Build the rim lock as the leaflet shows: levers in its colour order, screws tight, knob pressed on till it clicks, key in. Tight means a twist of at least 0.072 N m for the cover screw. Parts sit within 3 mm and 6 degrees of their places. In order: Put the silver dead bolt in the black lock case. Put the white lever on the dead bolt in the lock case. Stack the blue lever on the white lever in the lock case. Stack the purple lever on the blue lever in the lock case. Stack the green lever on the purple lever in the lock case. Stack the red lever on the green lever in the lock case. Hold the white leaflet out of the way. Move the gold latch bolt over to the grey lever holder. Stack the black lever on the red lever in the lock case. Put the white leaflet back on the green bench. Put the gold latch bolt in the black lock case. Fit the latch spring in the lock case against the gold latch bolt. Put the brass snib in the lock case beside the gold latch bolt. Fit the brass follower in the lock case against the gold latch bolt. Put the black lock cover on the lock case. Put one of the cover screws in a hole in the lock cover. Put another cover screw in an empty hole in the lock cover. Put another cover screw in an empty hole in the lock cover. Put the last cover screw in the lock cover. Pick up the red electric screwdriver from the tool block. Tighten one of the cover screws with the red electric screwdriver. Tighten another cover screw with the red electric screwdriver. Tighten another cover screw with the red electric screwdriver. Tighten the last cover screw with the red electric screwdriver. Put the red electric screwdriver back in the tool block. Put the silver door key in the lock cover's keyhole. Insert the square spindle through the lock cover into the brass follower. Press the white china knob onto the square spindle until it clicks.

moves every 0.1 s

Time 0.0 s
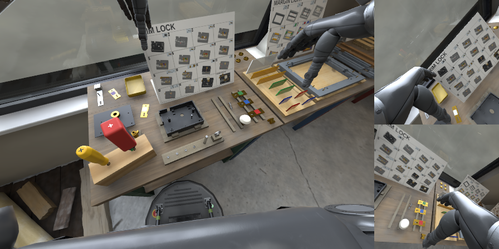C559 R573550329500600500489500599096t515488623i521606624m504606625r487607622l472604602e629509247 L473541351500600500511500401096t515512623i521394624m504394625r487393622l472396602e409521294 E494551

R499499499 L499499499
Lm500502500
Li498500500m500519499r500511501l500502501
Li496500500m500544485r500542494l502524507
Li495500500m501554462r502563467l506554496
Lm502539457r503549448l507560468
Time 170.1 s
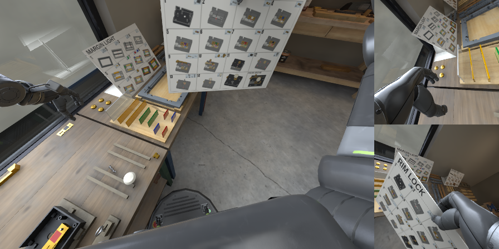C554 R536516373500600500450500587000t516543623i520557625m504551626r488549621l473551609e595516312 L390595338501600500519500402066t515494624i523413625m507413625r490460566l479461559e367554240 E489551

hold
hold
hold
hold
hold
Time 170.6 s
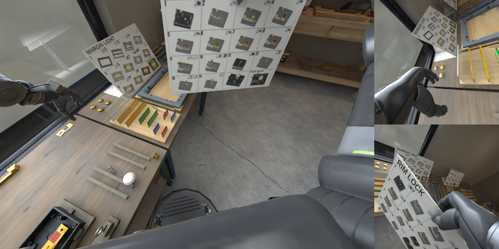C554 R536516373500600500450500587000t516543623i520557625m504550626r488549621l473551609e595516312 L390594338500600500519500402066t515494624i523413625m507413625r490460566l479461559e366554240 E489551

E511500
E534499
E567498
E600497
E628496
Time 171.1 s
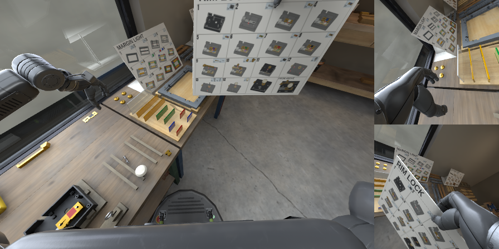C554 R566516362500600500471500596000t516543623i520557625m504550626r488549621l473551609e609517289 L415595360500600500498500400066t515494624i523413625m507413625r490460566l479461559e371554269 E501550

E644495
Rt495531482m502481487 E647495
E636496
E613497
E581497
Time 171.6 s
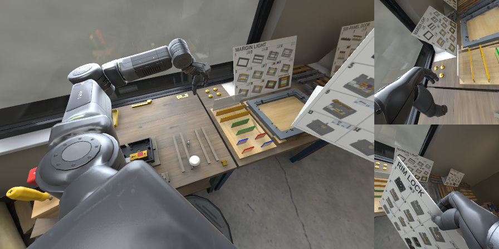C551 R634517286500600500542500591000t516543623i520557625m503550626r488549621l473551609e618517203 L521595385500600500431500427066t515494624i523413625m507413625r490460566l479461559e428555347 E543549

hold
hold
hold
hold
hold
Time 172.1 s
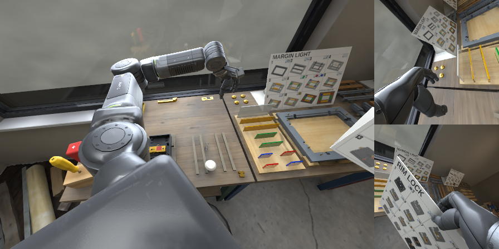C550 R641517264500600500556500583000t516543623i520557625m503550626r488549621l473551609e612518185 L545596379500600500421500439066t515494624i523413625m507413625r490460566l479461559e447555357 E552549

hold
hold
Li500499500m500501500
Lt500503500i499495501m499509498
Lt500509501i496489501m498526486
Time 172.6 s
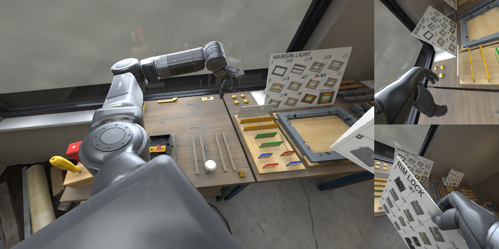C550 R641517264500600500556500583000t516543623i520557625m503550626r488549621l473551609e612518185 L545596379500600500421500439066t515494624i523411626m506415625r490460566l479461559e447555357 E552549

Lt500515499i493486499m499540464
Lt500514498i493488497m501530457
Li496493498m501514471
hold
Lm500501494
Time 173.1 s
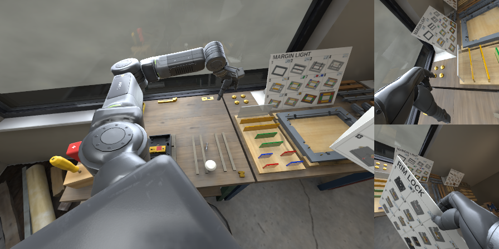C550 R641517264500600500556500583000t516543623i520557625m503550626r488549621l473551609e612518185 L545596379500600500421500439072t515512623i515394624m506456579r490460566l479461559e447555357 E552549

hold
L498499501t500491501i499504501
L495499505500501500500t500486502i499510502
L491499513500503500500t500485501i500511501
L485498523501505500500t500488500i500513500
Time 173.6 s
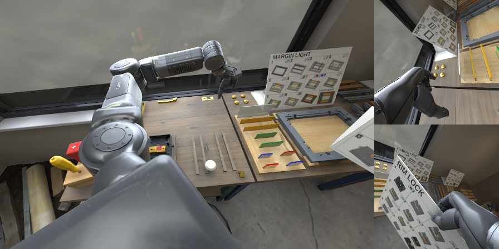C550 R641517264500600500556500583000t516543623i520557625m503550626r488549621l473551609e612518185 L543596382500600500420500441054t515499625i515404626m506456575r490460566l479461559e445555357 E552549

L479498532501506500500t500490500i500511500
L473498540501508500500t500489500i500512500
L470499545501509500500t500488500i500512500
L469499545501510500500t500490500i500512500
L466498543501511501500t500501500i500502500
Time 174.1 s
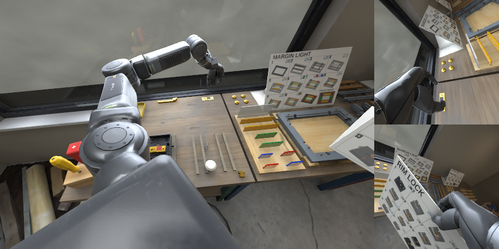C550 R641517264500600500556500583000t516543623i520557625m503550626r488549621l473551609e612518184 L530596403500600501412500453026t515481625i515424625m506457575r490460566l479461559e440554355 E552549

L463498538502512501500t501493499i501509499m500500498r500500498l500500499
L459498533502514500500t500499500i500504500m500500499r500499500l500500501
L454499530502516500500i500501500m500500501r500500501l500500501
L452498527503517501500t501491498i501509498m500500499r500500499l500500499
L451499526503517501500t500499500i500501500m500500501r500500501l501500500
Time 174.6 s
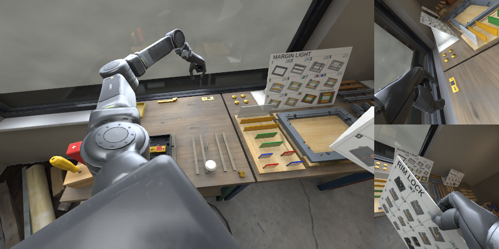C550 R641517264500600500556500583000t516543623i520557625m503550626r488549621l473551609e612518184 L508596421499600504403500477019t515477624i516430625m506457574r490460566l478461559e439555354 E552549

L453501522502517501500r500500501e511497504
L454507516502516500500i499496501r500500501l500500501
Rm502480486 L457514508502515500500
L463524497502514501500
L467531488502513501500
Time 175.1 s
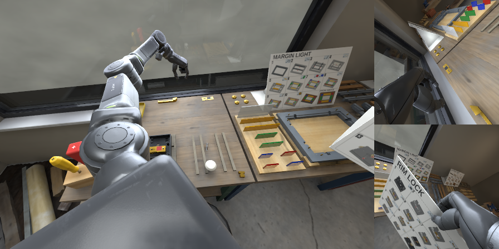C550 R641517264500600500556500583000t516543623i520557625m504550626r488549621l473551609e612518184 L485602428501600507400501504020t515478625i515429625m506457574r490460566l478461560e441555355 E552549

L469537482502511501500
L472539480501510500500
L478536482501508500500
L485530487500506500500
L491524492
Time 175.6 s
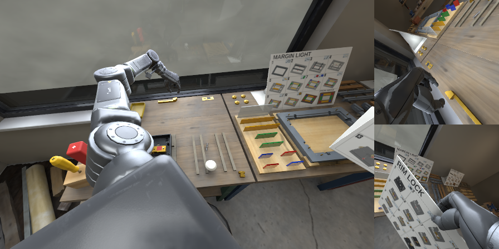C550 R641517264500600500556500583000t516543623i520557624m504550626r488549621l473551609e613518184 L473621420502600508402500521020t515478625i515429625m506457574r490460566l478461560e432559351 E552549

L496517496500501500500
L499510497
L500505498
hold
hold
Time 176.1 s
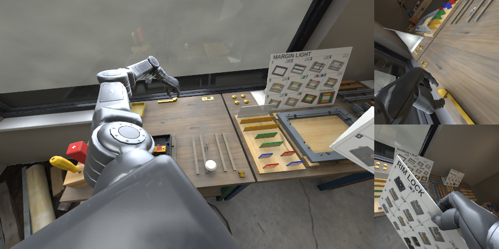C550 R641517264500600500556500583000t516543623i520557624m504550626r488549621l473551609e612518184 L472627419502600508402500522020t515478625i515429625m506457574r490460566l478461560e433560351 E552549

hold
hold
hold
hold
hold
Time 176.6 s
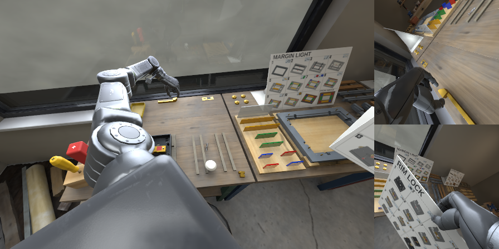C550 R641517264500600500556500583000t516543623i520557624m504550626r488549621l473551609e612518184 L472627419502600508402500522020t515478625i515429625m506457574r490460566l478461560e433560351 E552549

L500501498
L500504498
L500509498
L500512499
L500512499
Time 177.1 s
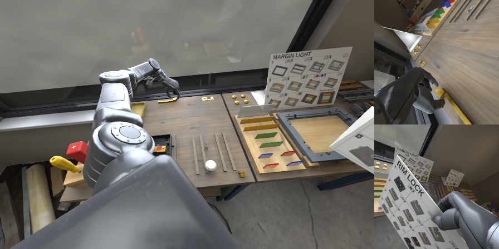C550 R641517264500600500556500583000t516543623i520557624m504550626r488549621l473551609e612518184 L472631419502600508402500522020t515478625i515429625m506457574r490460566l478461560e434562351 E552549

L501509498
L500504498501499500500
hold
hold
hold
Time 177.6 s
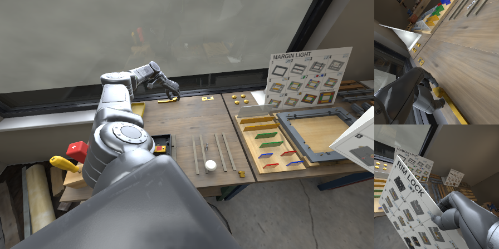C550 R641517264500600500556500583000t516543623i520557624m504550626r488549621l473551609e612518184 L472634419502600509402500521020t515478625i515429625m506457574r490460566l478461560e434563351 E552549

Lt500495500i500502500
Lt500493500i500505500
hold
Lt500494500i500505500
Lt500495500i500505500
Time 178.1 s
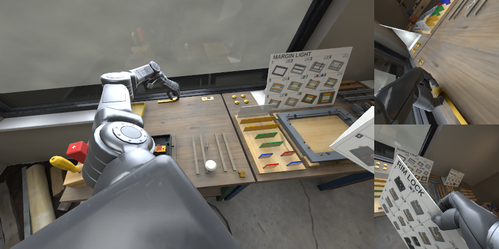C550 R641517264500600500556500583000t516543623i520557624m504550626r488549621l473551609e612518184 L472634419502600509402500521011t515471625i515433626m506457574r490460566l478461560e434563351 E552549

Lt500495500i500501500
Lt501493498i501507498m500500499r500500499l500500499
Lt501485495i502515495m500500497r500500497l501500497
Lt502479492i503522492
L500498499m500500497r500500497l501499497
Lt502479493m500500497r500500497l501499497
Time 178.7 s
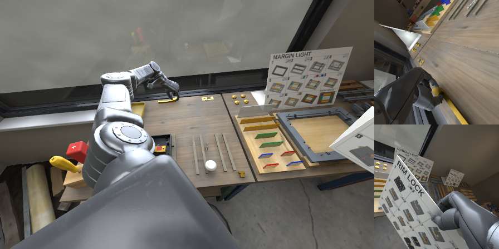C550 R641517264500600500556500583000t516543623i520557624m504550626r488549621l473551609e612518184 L472634419502600509402500521007t515468624i515436625m506457571r490460563l479461557e434563351 E552549

Lm500500497r500500497
Lt502483494i503518494m500500497r500500497l500500498
Lt501489497i502512497m500500497r500500497l500500498
Lt501491498i502510498m500500497l500500498
Lm500500497r500499498l500499498
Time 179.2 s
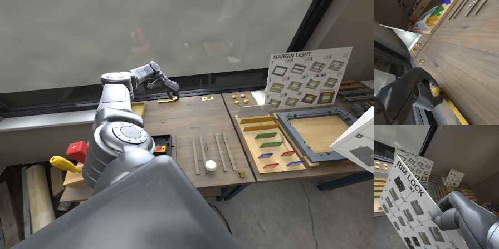C550 R641517264500600500556500583000t516543623i520557624m504550626r488549621l473551609e612518184 L472634419502600509402500521008t515469624i515435625m506456566r491460559l479460553e434563351 E552549

Lm500500497
Lt501490497m500499498r499499498l500499499
hold
hold
L500496499i501510497m500499499r500498499l500499499
L500494498
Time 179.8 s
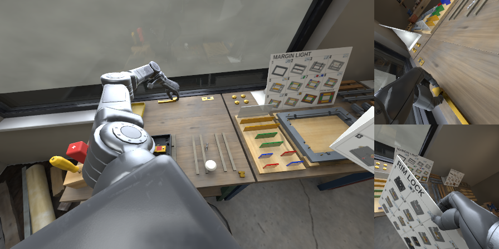C550 R641517264500600500556500583000t516543623i520557624m504550626r488549621l473551609e612518184 L472633419502600509402500521009t515469624i516435626m506455563r490458556l478459551e434563351 E552549

L500489498
L501486497
L504484493
L507482490t501489497i501510497
L509482486t501486496i501512497
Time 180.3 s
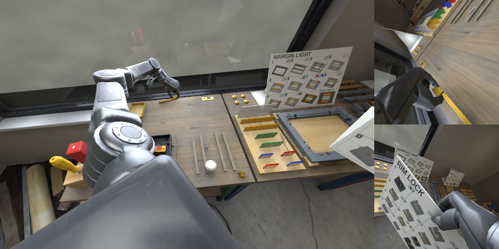C550 R641517264500600500556500583000t516543623i520557624m504550626r488549621l473551609e612518184 L473627416501600509402500521009t515470625i515436625m506455563r490457556l478458551e430559350 E552549

Rm502479485 L510482485t501484495i502514496
L510484484t502482494i503516495
L509485485t502480493i503518494
L507488489t502479493i503520493
L505491492
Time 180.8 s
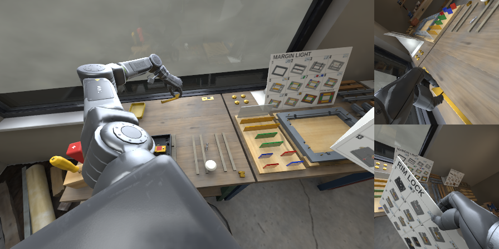C550 R641517264500600500556500583000t516543623i520557625m504550625r488549621l473551609e612518184 L478620410501600509402500521008t516469624i515437625m506455562r490457556l478458551e423553347 E552549

hold
hold
hold
hold
hold
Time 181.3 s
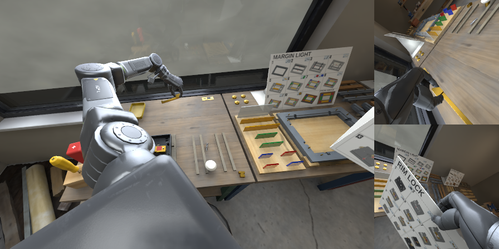C550 R641517264500600500556500583000t516543623i520557625m504550625r488549621l473551609e612518184 L479620409502600509402500521008t515469624i515437625m506455562r490457556l478458551e423552346 E552549

hold
hold
L502496497500499500500
L505494494500497500500
L508490490500495500500
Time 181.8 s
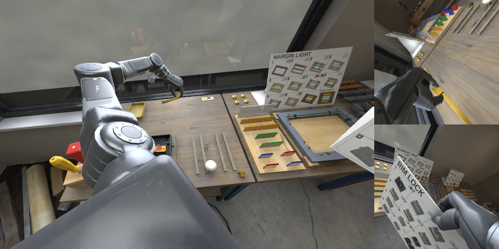C550 R641517264500600500556500583000t516543623i520557625m504550625r488549621l473551609e612518184 L480619408502600509402500519008t515469624i515437625m506455562r490457556l478458551e422551346 E552549

L512487487500492500500
L517483483500489500500
L521481480500486500500
L525481477500484500500
L527483474500482500500e489491491
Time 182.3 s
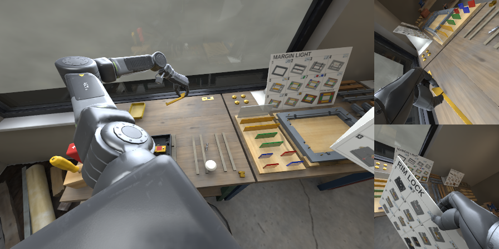C550 R641517264500600500556500583000t516543623i520557625m504550625r488549621l473551609e612518184 L489612400500600509400500498008t515469624i515437625m506455562r490457556l478458551e417544342 E552549

L530487471500481500500e494493494
L532489470501480500500e497495497
L533495468500479501500
L535494469500478499500t501479493
L535499467499477500500
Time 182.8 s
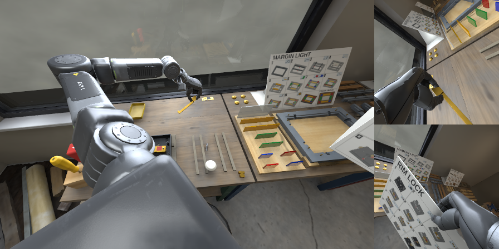C550 R641517264500600500556500583000t516543623i520557625m504550625r488549621l473551609e612518185 L506608385496600509407499463008t515469624i515437625m506455562r490457556l478458551e416543341 E552549

L537498466500476500500
L538498466501475500500
L538497467501475500500
L538498467500475500500
L537499467500475500500
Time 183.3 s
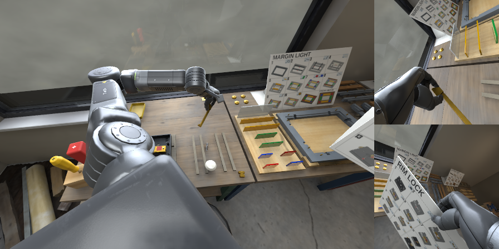C550 R641517264500600500556500583000t516543623i520557625m504550625r488549621l473551609e612518185 L525608368493600506431499428008t515469624i515437625m506455562r490457556l478458551e432559351 E552549

L535500468500477500500
L532502470500479500500
L528505473500481501500
L525507476500483501500e554522500
L521508480500486501500e544516498
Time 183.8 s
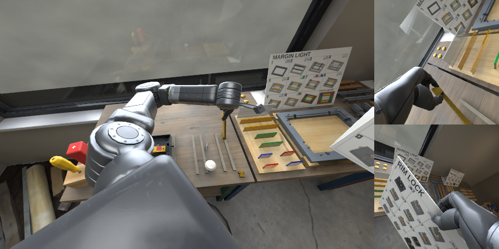C550 R641518264500600500556500583000t516543623i520557625m504550625r488549621l473551609e612518185 L541610354491600504461500408008t515469624i515437625m506455562r490457556l478458551e462577355 E552549

L517509483500489501500
L513509487500491501500
L511507489500493500500e522506496
L508505492500495500500e515500499
L504502495499496500500e510496501
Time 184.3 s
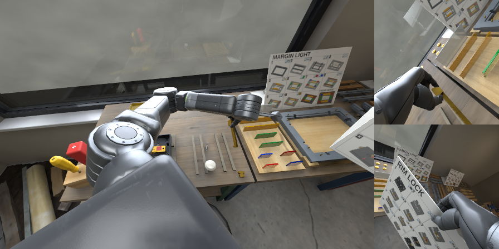C550 R641517264500600500556500583000t516543623i520557625m504550625r488549621l473551609e612518185 L548615347490599502476500403008t515468624i515437625m506455562r490457556l478458551e475581353 E552549

L501501497e505497501
L500499499
hold
hold
hold
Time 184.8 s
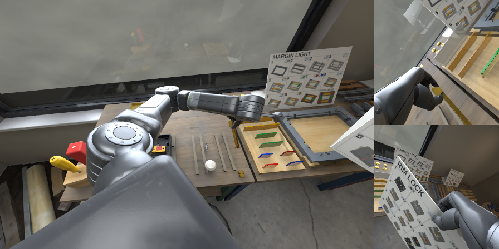C550 R641517264500600500556500583000t516543623i520557625m504550625r488549621l473551609e612517185 L549615347490599501478499402008t515468624i515437625m506455562r490457556l478458551e477580354 E552549

hold
hold
hold
hold
hold
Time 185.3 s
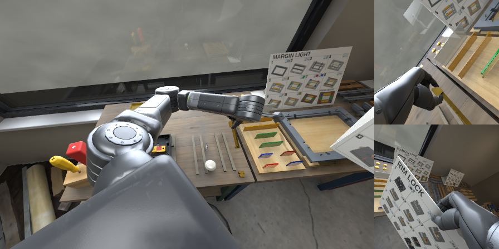C550 R641517264500600500556500583000t516543623i520557625m504550625r488549621l473551609e612518185 L549615347490599501478499402008t515468624i515437625m506455562r490457556l478458551e477580354 E552549

L498499500
hold
hold
hold
L501501498
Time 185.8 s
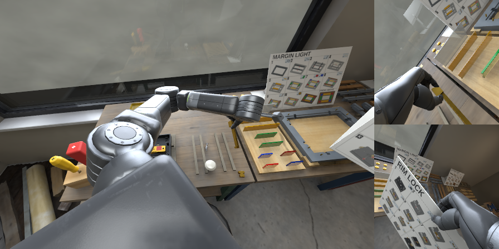C550 R641517264500600500556500583000t516543623i520557625m504550625r488549621l473551609e612518185 L548616347490599501478499402008t515468624i515437625m506455562r490457556l478458551e476580354 E552549

L502504497e503497501
L504510496e505495501
L506513495e506499499
L506515495e506505497
L504514495501500499500e504507497
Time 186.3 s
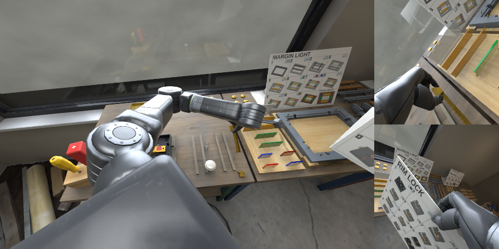C550 R641517264500600500556500583000t516543623i520557625m504550625r488549621l473551609e612518185 L551622345490599501478499402008t515468624i515437625m506455562r490457556l478458551e479580353 E552549

L500512498
L497509500
L495508503
L495508503
L495508503
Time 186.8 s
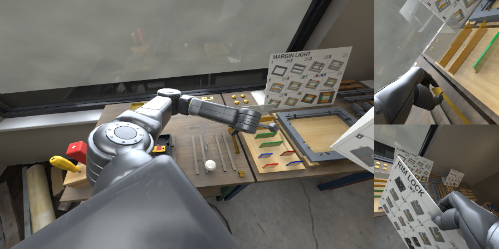C550 R641517264500600500556500583000t516543623i520557625m504550625r488549621l473551609e612518185 L550628345491600502478500402008t515468624i515437625m506455562r490457556l478458551e477583353 E552549

L496508502
L496508502
L497507502
L497506501
L498505501
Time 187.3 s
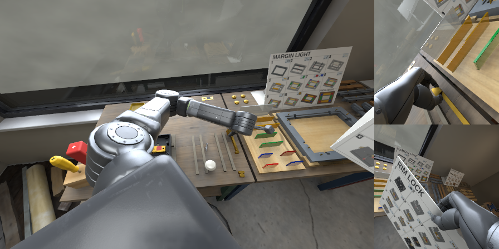C550 R641517264500600500556500583000t516543623i520557625m504550625r488549621l473551609e612518185 L549632346491600502478500402007t514468624i515436625m506455562r490457556l478458551e475584352 E552549

L498504501
L499503501
L499501500
hold
hold
